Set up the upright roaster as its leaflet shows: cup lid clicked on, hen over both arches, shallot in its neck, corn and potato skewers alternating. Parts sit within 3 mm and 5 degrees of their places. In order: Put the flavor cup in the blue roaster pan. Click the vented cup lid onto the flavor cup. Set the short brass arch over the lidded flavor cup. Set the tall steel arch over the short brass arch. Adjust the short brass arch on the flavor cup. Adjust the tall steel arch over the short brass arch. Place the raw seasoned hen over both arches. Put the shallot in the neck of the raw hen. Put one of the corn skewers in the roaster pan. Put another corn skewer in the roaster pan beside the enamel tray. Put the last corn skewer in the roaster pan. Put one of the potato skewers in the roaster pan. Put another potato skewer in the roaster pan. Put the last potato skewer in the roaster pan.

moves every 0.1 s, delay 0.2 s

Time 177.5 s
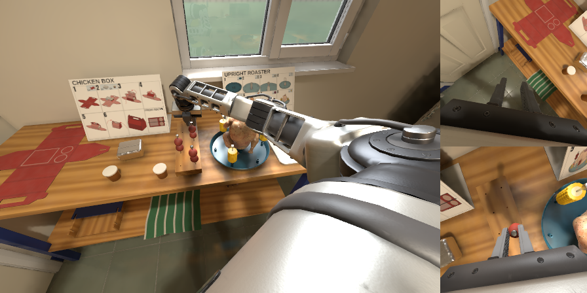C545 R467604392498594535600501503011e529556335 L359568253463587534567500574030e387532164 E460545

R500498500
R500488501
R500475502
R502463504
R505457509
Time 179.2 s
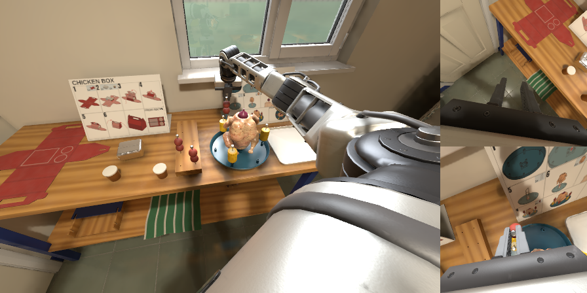C545 R514589421498593538600500503011e552545338 L359568253463587534567500574030e387532164 E460545

R541510480500500500500
R531516482
R518519489500500500500
R507518497
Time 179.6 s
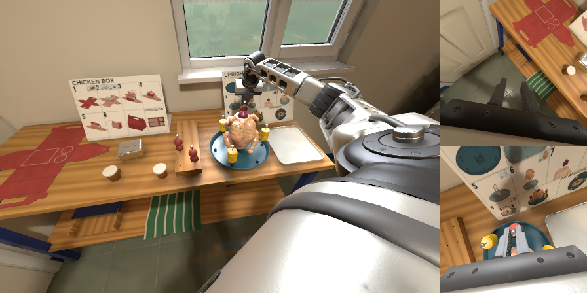C545 R532594413498592538600500504011e573546332 L359568253463587534567500574030e387532164 E460545

R501511500
hold
hold
hold
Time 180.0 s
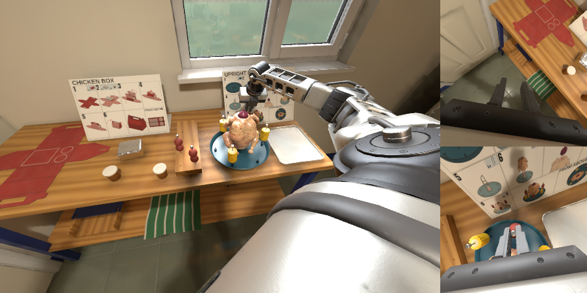C545 R534599412498592538600500504011e574547331 L359568253463587534567500574030e387532164 E460545

hold
R499504500499500500508
R499507501
R500509501
R501509500
R501509500
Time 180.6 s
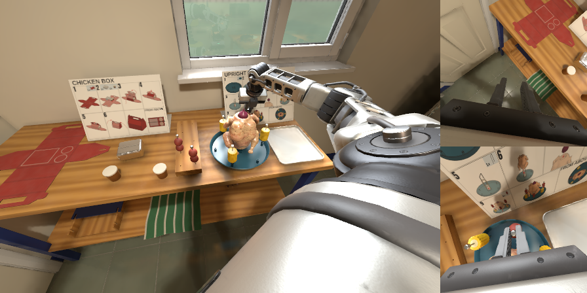C545 R534601412498593537600500504011e573548331 L359568253463587534567500574030e387532164 E460545

R502509500
R502509500
R501508500
hold
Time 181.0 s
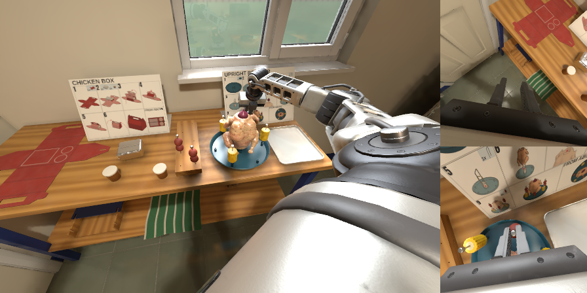C545 R534605412498593537600500503011e573549330 L359568253463587534567500574030e387532164 E460545

R500501500
hold
hold
R500501500499500499519
hold
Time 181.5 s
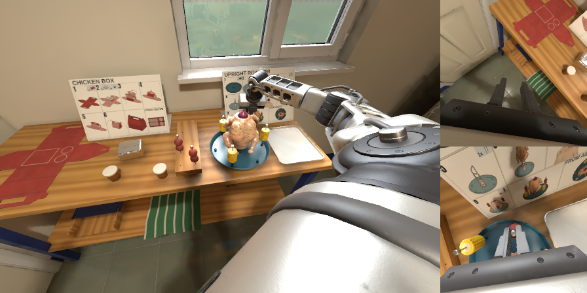C545 R534606412498593538600500504011e573549330 L359568253463587534567500574030e387532164 E460545

R500501500500500500500
hold
R500493499
R500483497
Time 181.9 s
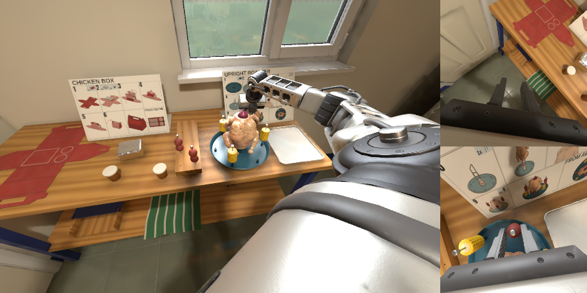C545 R534607412499593537600500504030e573549331 L359568253463587534567500574030e387532164 E460545

R497472494
R490464489
R481462485
R473464484
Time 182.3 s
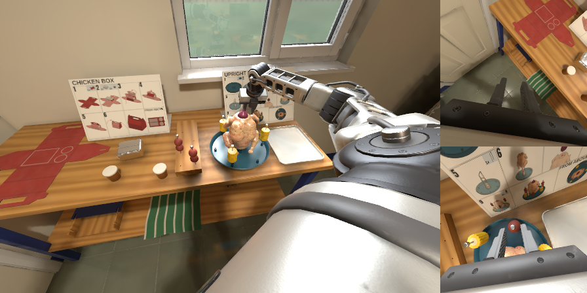C545 R532595409499593537600500504030e575546330 L359568253463587534567500574030e387532164 E460545

R466470481
R460479478
R457487476
R456494476
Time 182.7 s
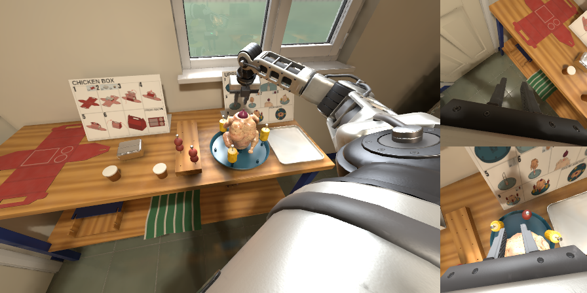C545 R518582401499593537600500504030e571544333 L359568253463587534567500574030e387532164 E460545

R456500476
R456504475
R456505475
R456506475
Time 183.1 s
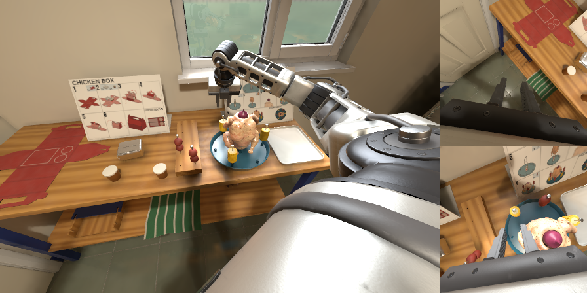C545 R498581390499593537600500504030e560548336 L359568253463587534567500574030e387532164 E460545

R455507475
R455506475
R456506475
R456506475
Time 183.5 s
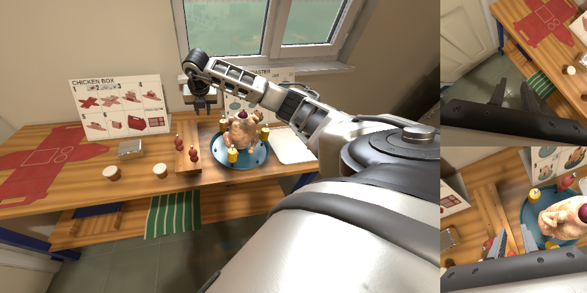C545 R478584379499593537600500504030e545551338 L359568253463587534567500574030e387532164 E460545

R459507477
R463508480
R472511485e477501496
R483513493e488499498
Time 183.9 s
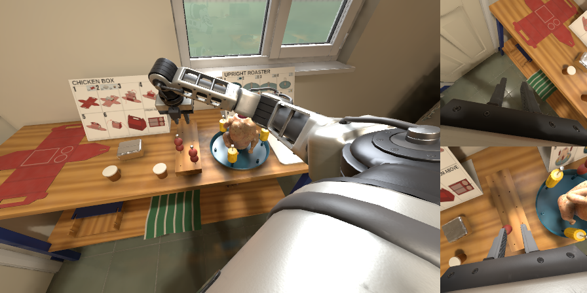C545 R458588368499593537600500504030e529553336 L359568253463587534567500574030e387532164 E460545

R493510498e496498500
R498505499
R500501500
hold
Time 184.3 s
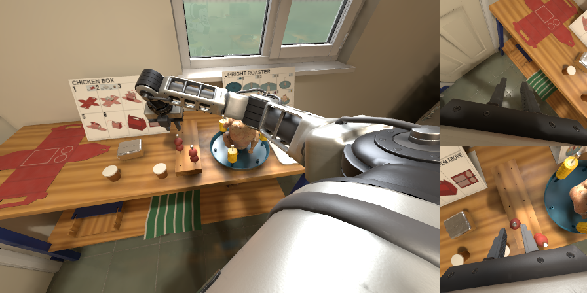C545 R455591367499593537600500503030e526553336 L359568253463587534567500574030e387532164 E460545

hold
hold
hold
R501500501
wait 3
R500509503499500501500
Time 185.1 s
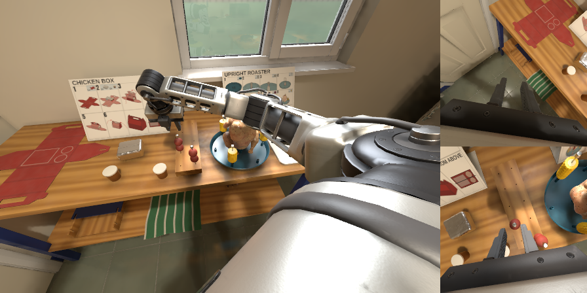C545 R455591367499593537600500504030e526553336 L359568253463587534567500574030e387532164 E460545

R500518505498500502500
R500523506499500502500
R500523506500500502500
R500520504
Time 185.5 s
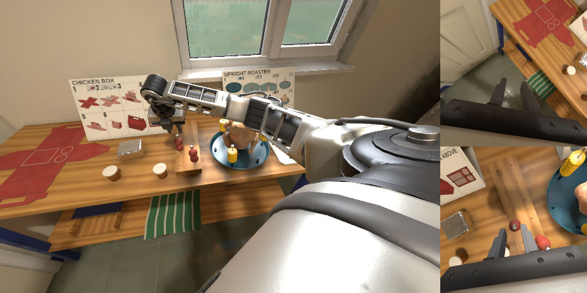C545 R455597369497593536600502504030e527555335 L359568253463587534567500574030e387532164 E460545

R499515503
R499509501
hold
hold
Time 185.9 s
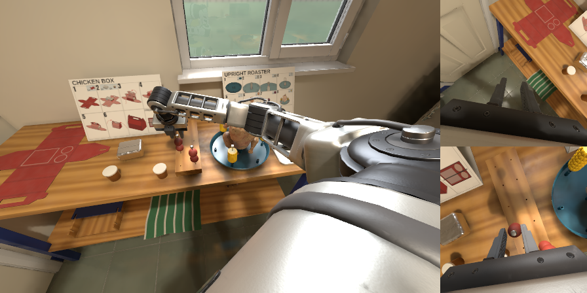C545 R455604370496593535600503503030e527558334 L359568253463587534567500574030e387532164 E460545

R500499500500500500470
hold
hold
hold
R500498500
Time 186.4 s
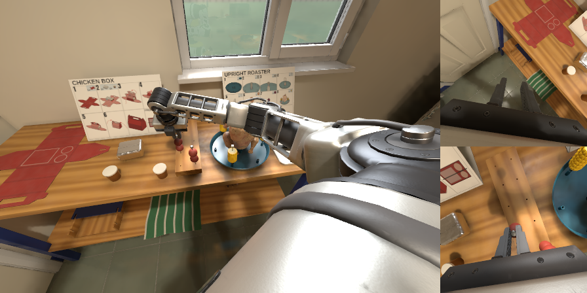C545 R455604370496593535600503503011e527558334 L359568253463587534567500574030e387532164 E460545

R501489501
R501478501
R502466501
R506460501
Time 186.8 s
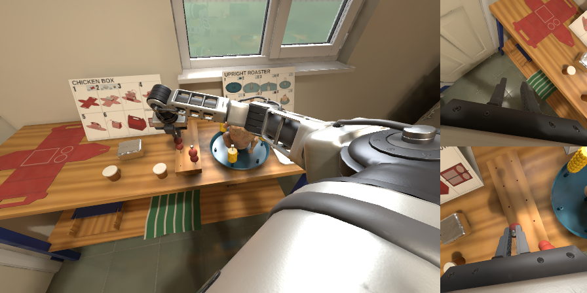C545 R455599370496593536600503504011e528556335 L359568253463587534567500574030e387532164 E460545

R521470505
R538485509500500499500
R546497511
R548505511500500499500
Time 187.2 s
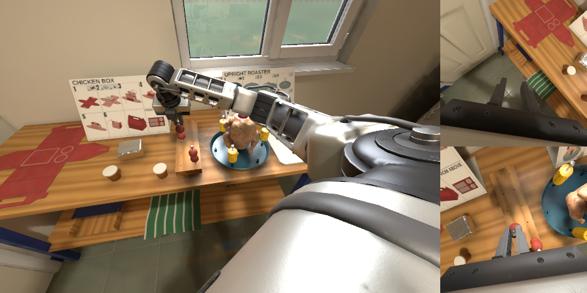C545 R465587373496593536600503504011e536551338 L359568253463587534567500574030e387532164 E460545

R548507511501500498500
R547509510
R539514509
R529519507500500499500
